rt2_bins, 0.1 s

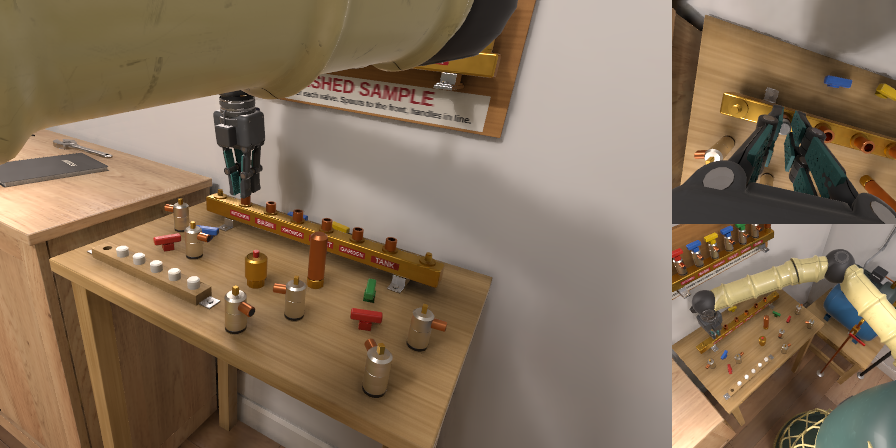R 728 279 858, 12 3 -99, 28 -96 1, 14. Camera 283 -379 1131, 68 61 -40, 70 -71 9

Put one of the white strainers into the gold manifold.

0 128 128 128 128 128 128 191
